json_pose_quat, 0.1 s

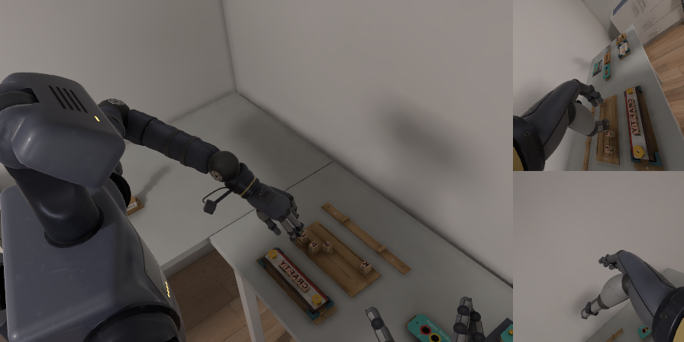R 418 -276 1305, 50 87 3, 85 -50 20, 96, tips 15 -12 123, 21 106 124, 4 106 125, -13 107 122, -28 104 102. L 429 176 990, 24 -14 -96, -48 85 -24, 35, tips 16 -22 125, 23 -72 125, 6 -72 125, -10 -40 66, -21 -39 60. Camera 145 -516 1878, 24 70 -67, 90 -42 -12
{"right": {"position": [0.418, -0.276, 1.305], "rotation": [0.297, -0.565, -0.405, -0.655], "gripper": 0.096, "thumb": [0.015, -0.012, 0.123], "index": [0.021, 0.106, 0.124], "middle": [0.004, 0.106, 0.125], "ring": [-0.013, 0.107, 0.122], "little": [-0.028, 0.104, 0.102]}, "left": {"position": [0.429, 0.176, 0.990], "rotation": [0.098, -0.260, 0.956, -0.099], "gripper": 0.035, "thumb": [0.016, -0.022, 0.125], "index": [0.023, -0.072, 0.125], "middle": [0.006, -0.072, 0.125], "ring": [-0.010, -0.040, 0.066], "little": [-0.021, -0.039, 0.060]}}

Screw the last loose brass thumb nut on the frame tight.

{"right": {"position": [0.418, -0.277, 1.305], "rotation": [0.296, -0.565, -0.405, -0.655]}, "left": {"position": [0.430, 0.178, 0.992], "rotation": [0.109, -0.284, 0.947, -0.106], "thumb": [0.015, -0.022, 0.125], "middle": [0.006, -0.072, 0.126], "ring": [-0.010, -0.040, 0.065], "little": [-0.022, -0.039, 0.059]}}
